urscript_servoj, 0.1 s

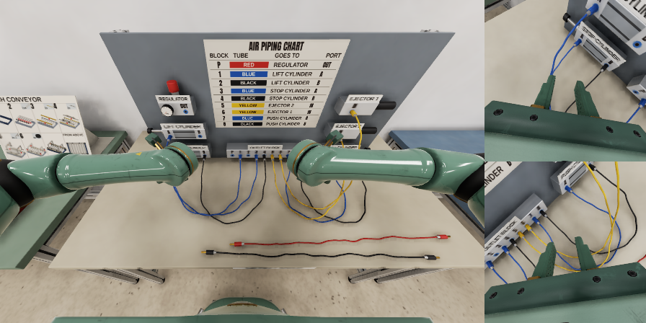R joints 81 40 -89 126 91 -140 -12, 473 -212 998, 56 -37 -74, -56 -83 -2, 34. L joints 78 41 -89 123 84 -135 -19, 485 218 980, 56 37 -74, 55 -83 0, 34. Torso joints 350. Base. Head 0 47. Camera 141 0 1386, 68 0 -73, 0 -100 0
servoj([1.4126, 0.7006, -1.5555, 2.2071, 1.5854, -2.4468, -0.2053]) # right
rq_move(176) # right
servoj([1.3624, 0.7083, -1.5489, 2.1503, 1.4629, -2.3556, -0.3237]) # left
rq_move(176) # left
set_torso([0.350])
set_base([0.000, 0.000, 0.0000])
set_head([0.0012, 0.8215])

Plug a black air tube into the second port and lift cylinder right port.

servoj([1.5181, 0.8283, -1.6176, 2.3125, 1.7712, -2.5373, -0.0153]) # right
servoj([1.4344, 0.6004, -1.6832, 2.1454, 1.6963, -2.5315, 0.0657]) # left
set_base([0.000, 0.000, -0.0003])
